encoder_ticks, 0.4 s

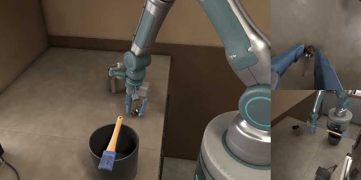R joints 29 36 124 12 15 51, 444 -219 22, 12 -1 -99, 99 -3 12, 37. Torso joints 303. Camera 293 545 684, 14 -80 -58, -99 -17 0
2383,2453,3454,2180,2217,2631,37,303

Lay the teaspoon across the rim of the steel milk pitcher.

2384,2466,3453,2190,2205,2618,37,303
